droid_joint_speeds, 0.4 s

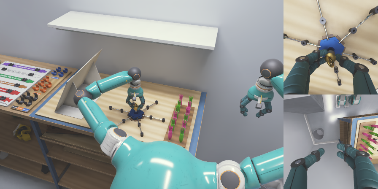R joints 167 92 -85 110 128 -115 -30, 358 -272 330, 16 1 -99, 0 100 1, 31, tips 0 -25 145, 12 24 147, -12 23 147. L joints 90 86 -43 110 -80 102 155, 476 311 81, 1 -1 -100, -29 96 -1, 18, tips 0 19 144, 12 -16 146, -12 -17 146. Torso joints 370. Base. Camera -486 -124 975, 74 30 -60, 38 -92 0

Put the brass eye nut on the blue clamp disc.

[0.00, 0.00, 0.00, 0.00, 0.00, 0.00, 0.00, 0.75, 0.000, 0.000, 0.000, 0.000, 0.000, 0.000, 0.000, 0.000, 0.000, -0.05, 0.00, -0.01, 0.00, -0.02, -0.04, -0.01, 0.97, 0.000, 0.000, 0.000, 0.000, 0.000, 0.000, 0.000, 0.000, 0.000, 0.000, 0.000, 0.000, 0.000]
